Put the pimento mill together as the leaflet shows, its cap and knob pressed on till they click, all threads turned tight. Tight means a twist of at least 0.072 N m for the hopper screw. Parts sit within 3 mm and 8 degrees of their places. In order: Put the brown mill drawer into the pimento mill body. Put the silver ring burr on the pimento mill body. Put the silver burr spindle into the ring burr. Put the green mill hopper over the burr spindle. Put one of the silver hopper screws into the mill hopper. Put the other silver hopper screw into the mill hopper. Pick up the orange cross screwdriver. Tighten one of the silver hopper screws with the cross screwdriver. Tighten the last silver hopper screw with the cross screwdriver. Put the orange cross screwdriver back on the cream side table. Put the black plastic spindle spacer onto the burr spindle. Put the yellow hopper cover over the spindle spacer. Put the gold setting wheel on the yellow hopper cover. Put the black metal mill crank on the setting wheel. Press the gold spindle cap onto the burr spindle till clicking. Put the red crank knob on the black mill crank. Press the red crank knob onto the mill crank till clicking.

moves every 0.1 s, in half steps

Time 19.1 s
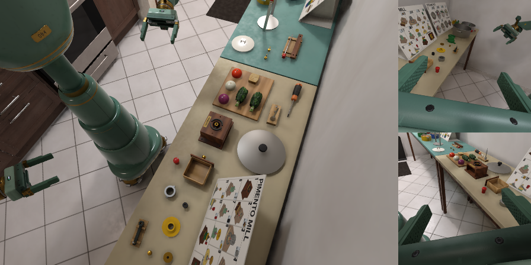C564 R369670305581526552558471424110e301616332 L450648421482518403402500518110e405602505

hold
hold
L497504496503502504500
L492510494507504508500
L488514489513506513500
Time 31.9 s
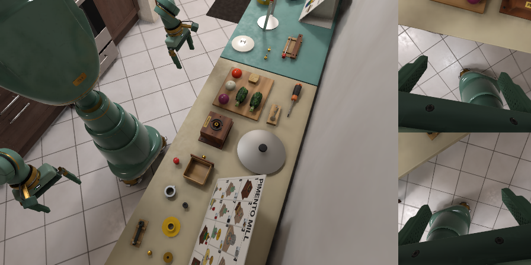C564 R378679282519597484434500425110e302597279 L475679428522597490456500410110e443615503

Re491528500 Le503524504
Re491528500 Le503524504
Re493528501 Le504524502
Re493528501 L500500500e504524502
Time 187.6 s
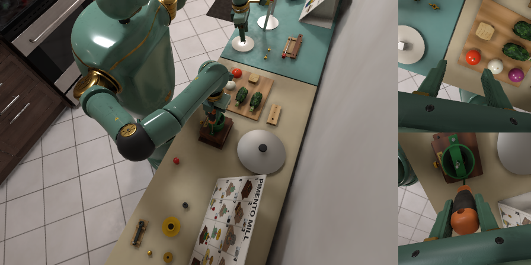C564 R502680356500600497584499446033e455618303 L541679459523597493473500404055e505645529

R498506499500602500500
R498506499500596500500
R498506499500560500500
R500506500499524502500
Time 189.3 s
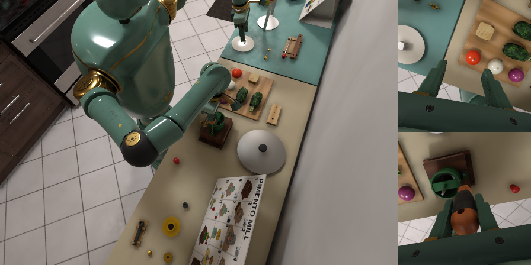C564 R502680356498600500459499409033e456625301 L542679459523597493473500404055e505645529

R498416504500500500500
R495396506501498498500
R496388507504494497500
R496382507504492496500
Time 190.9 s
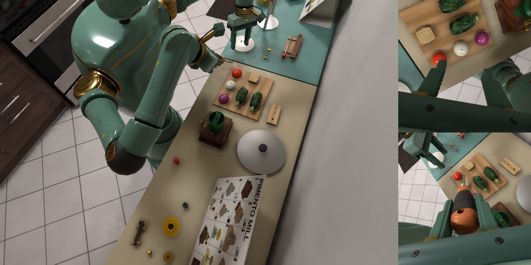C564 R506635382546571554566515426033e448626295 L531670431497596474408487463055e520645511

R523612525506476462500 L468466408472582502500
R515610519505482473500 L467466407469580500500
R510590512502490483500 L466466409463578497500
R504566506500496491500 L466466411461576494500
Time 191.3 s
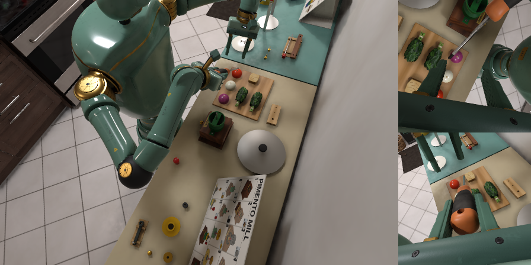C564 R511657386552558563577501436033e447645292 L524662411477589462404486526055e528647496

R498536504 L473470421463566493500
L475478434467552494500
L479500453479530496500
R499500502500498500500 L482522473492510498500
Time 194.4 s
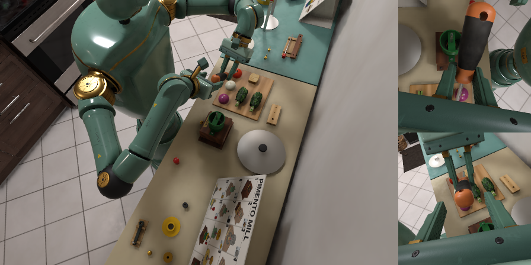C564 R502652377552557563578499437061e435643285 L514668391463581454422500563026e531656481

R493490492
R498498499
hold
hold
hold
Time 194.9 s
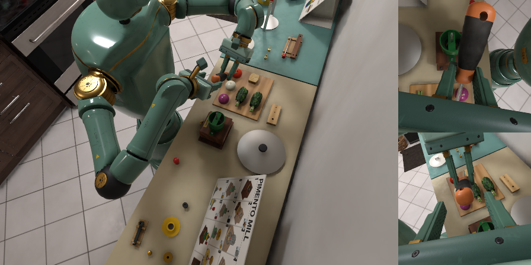C564 R502652376552557564578499437061e434643285 L514668391463581454422500563026e531656481

R489508474500510513500
R477520444498522526500
R465532415494536538500
R455540394493546546500
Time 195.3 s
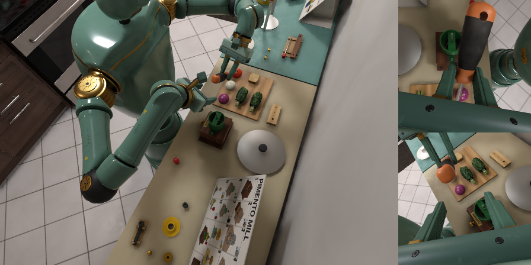C564 R497657362550569552562513423061e426641282 L514668391463581454422500563026e531656481

R451544385493552548500
R450544383492556547500
R449544380489560544500
R449544380486562540500
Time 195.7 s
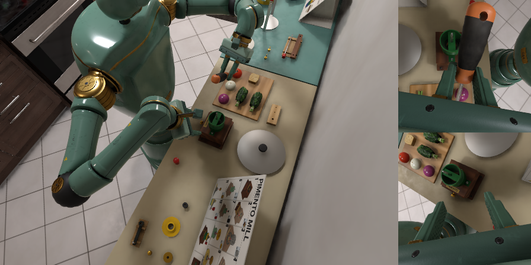C564 R486667336541587528518522404061e409639280 L514668391463581454422500563026e531656481

R449544380484564537500
R449540380482566531500
R448538382482566527500
R450538387482564522500
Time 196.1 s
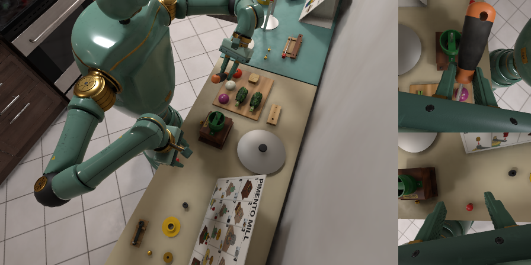C564 R475676311528596501468511406061e397640280 L514668391463581454422500563026e531656481

R459530408483552516500
R472520436486536511500
R486510466490520506500
hold
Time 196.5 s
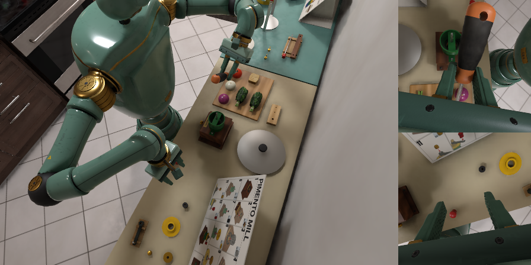C564 R470679299521597488447501415061e392641281 L514668391463581454422500563026e531656481

hold
hold
hold
B500500494
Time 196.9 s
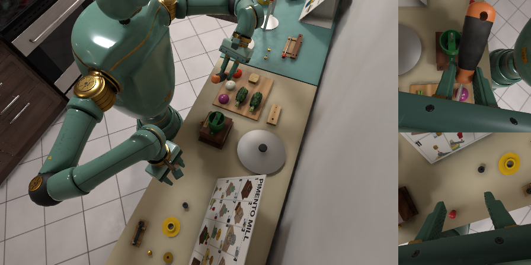C564 R470679299520597487447500415061e393641281 L514668391463581454422500563026e531656481

B500501483
B501502471
B501502459
B501502448
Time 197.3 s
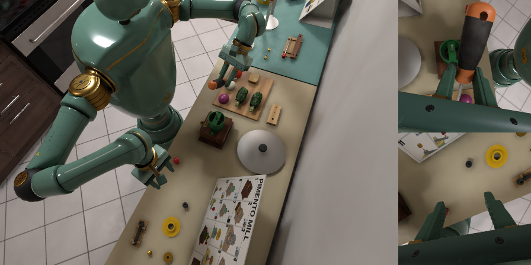C564 R458679295519597485438500421061e382641283 L511668381459581458429500570026e536656472

B501503439
B501503432
B501503427
B501503424
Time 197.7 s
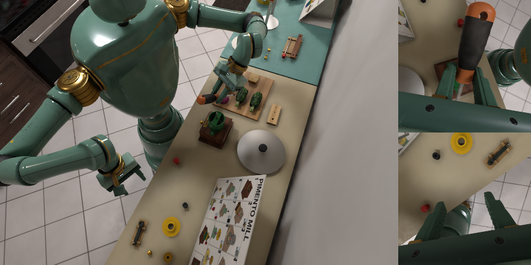C564 R432679290516597482423500436061e356641294 L502668363451581468445500584026e545656448

B501504423
B502504424
B502503427
B501503433
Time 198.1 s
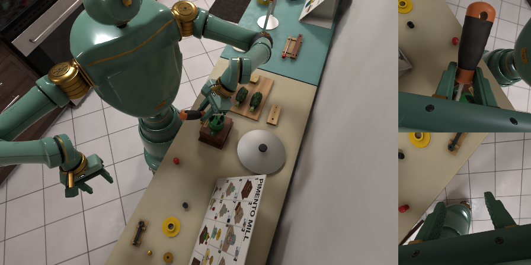C564 R404679290511597479411500454061e331641312 L489668346445581480465500594026e549656419

B501503440
B501502449
B500502460
B500501472
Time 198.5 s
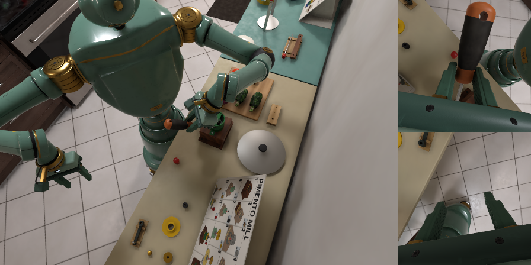C564 R387679294508597477405500467061e316641327 L478668338443581488479500598026e548656399

B500501484
hold
hold
hold
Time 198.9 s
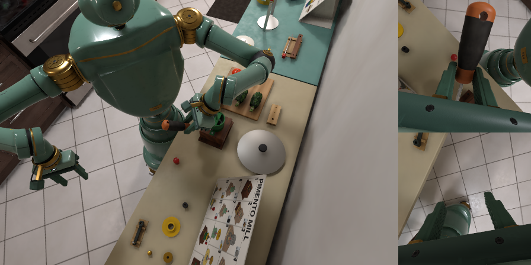C564 R385679295508597477405500469061e313641330 L477668337443581488481500598026e548656395

hold
L521506513512484499500
L545516527526466497500
L571526541538448497500
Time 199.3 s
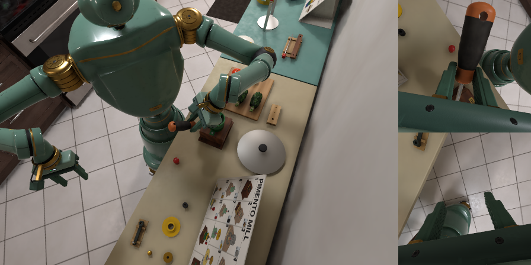C564 R385679295508597477405500469061e313641330 L484671340445583489464488593026e550656399

L586532551545436496500
L592534553547428495500
L594534554548426493500
L595536555547424492500
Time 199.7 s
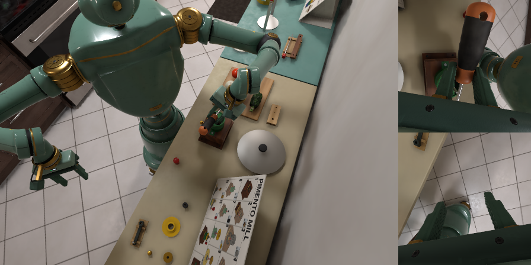C564 R385679295508597477405500469061e313641330 L504678351454588492422464552026e556655416

L595536555543422490500
L595536557541422489500
L595538557540422491500
L595538555539420490500
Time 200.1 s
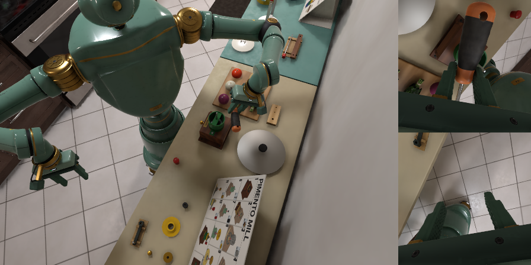C564 R385679295508597477405500469061e313641330 L525687363463593494408463488026e559653434

L595538555537418489500
L595538555533418488500
L595538555531418487500
L595540555529418488500
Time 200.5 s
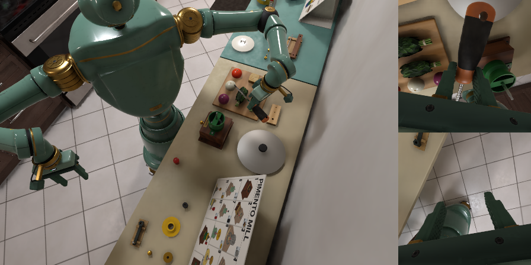C564 R385679295508597477405500469061e313641330 L545695375473596498433479429026e558650447

L596540553527416487500
L598540554525416486500
L597542556523416485500
L597542556522414484500
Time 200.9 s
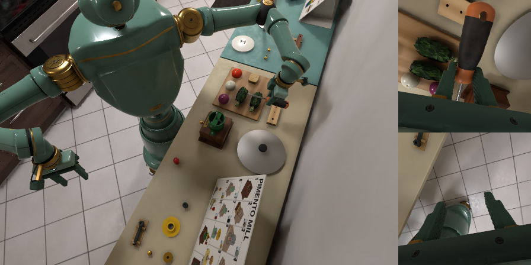C564 R385679295508597477405500469061e313641330 L566704386482598501488499401026e557648455

L595544555518414482500
L595546555516414481500
L595548555514414480500
L598550554511414479500
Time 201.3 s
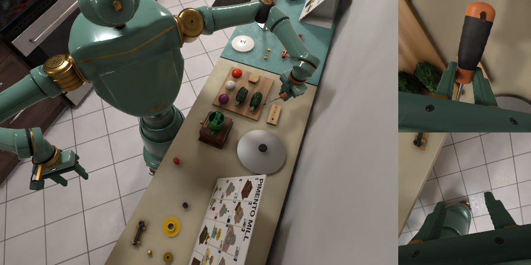C564 R385679295508597477405500469061e313641330 L587715398493600505551508414026e556648458

L595554552508416479500
L586558548507424481500
L571560541506436483500
L545550525502460487500
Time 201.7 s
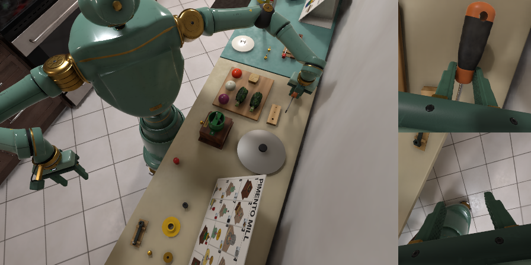C564 R385679295508597477405500469061e313641330 L604727407501600508588503452026e556652455

L521536513501480494500
L506526505
L502522501
L501522498498500499500
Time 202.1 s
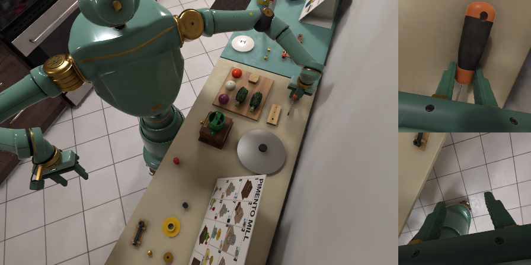C564 R385679295508597477405500469061e313641330 L606733408503600508590501457026e556655453

L500520500
L499510502
hold
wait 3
L500502500500500500520
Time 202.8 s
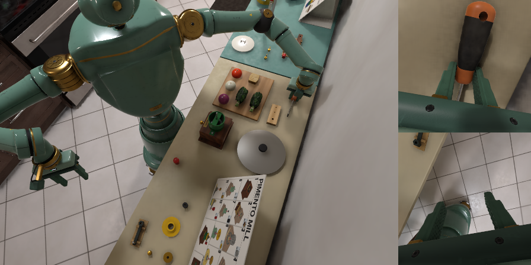C564 R385679295508597477405500469061e313641330 L606735408503600507590501457026e556656453

hold
hold
hold
L498490499
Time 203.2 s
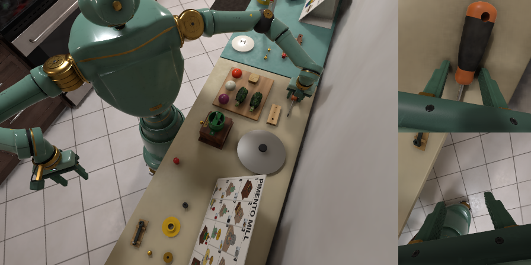C564 R385679295508597477405500469061e313641330 L606735408503600508590501457046e556656453

L498474499
L499456497
L498442495
L498444495
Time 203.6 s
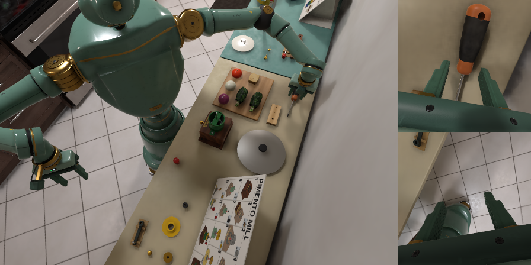C564 R385679295508597477405500469061e313641330 L605727408503600507590500457046e556653455

L497456496
L498472499
hold
hold
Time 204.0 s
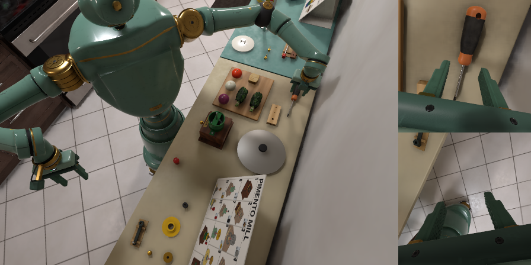C564 R385679295508597477405500469061e313641330 L605720407503600507590500457046e556651456

L500500500
hold
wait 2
L499498497
hold
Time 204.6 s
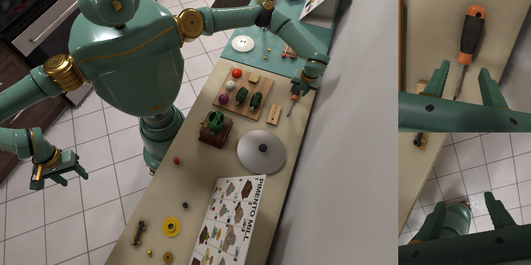C564 R385679295508597477405500469061e313641330 L605720407503600508590501457046e556651456

hold
hold
B500499502
B500498511
B499496524
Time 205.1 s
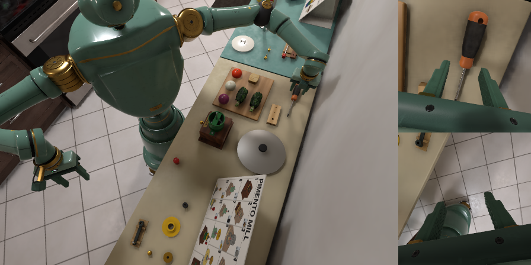C564 R387679294508597477406500467061e314641328 L605720411503600508591501459046e555651457

B498493536
B498490547
B498488557
B498487565
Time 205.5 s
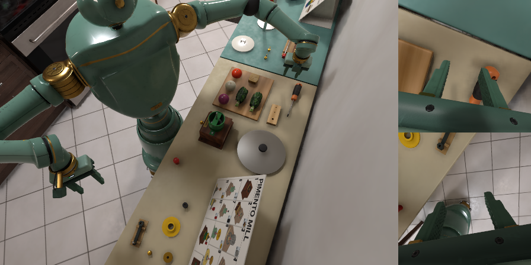C564 R402679289512597479412500453061e324641314 L600720438502600508596501473046e545651474

B498486571
B498485575
B498485576
B498485576
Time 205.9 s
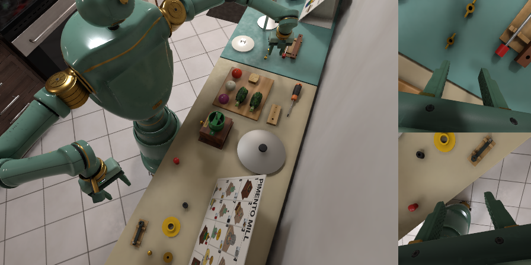C564 R427679286516597482424500434061e344641293 L586720475500600508600501496046e525651498

B498485573
B498486567
B498488559
B498490550
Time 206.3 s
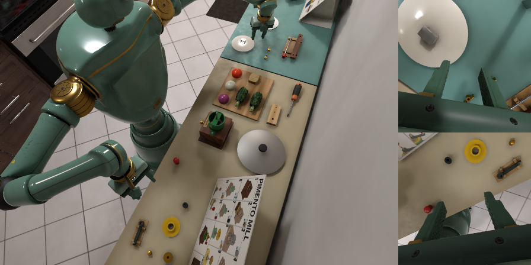C564 R447679288519597485439500421061e366641278 L567720504498600508599501515046e501651516

B498492540
B499495528
B500497515
hold
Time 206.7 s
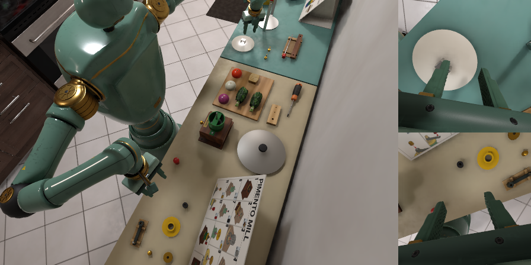C564 R455679290520597487444500417061e377641273 L559720514498600508598501522046e490651522

hold
hold
hold
R506522496498502499488 L492488480498518499500
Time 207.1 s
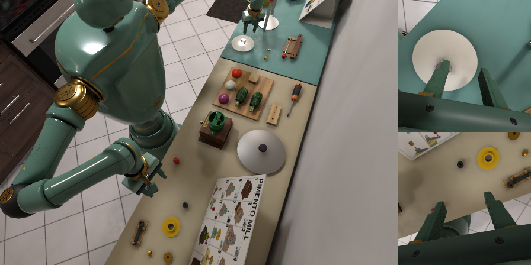C564 R455680290520597486444500417059e377641273 L559720514498600508598501520046e490651522

R515548492497504496500 L483474458496538498500
R524574488496506496500 L474460437497556496500
R530590484496508496500 L467450423496570496500
R535602484495508493500 L465446415496578496500
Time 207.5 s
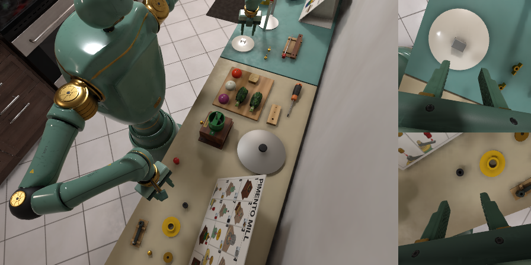C564 R461697287522596483440499420049e380645273 L553711499504600505597497476046e486646525

R535604484495508493500 L463444409496582496500
R535602484495508493500 L461444409498582495500
R532596485495506493500 L463444409499582493500
R524576488496504494500 L465444410502582492500
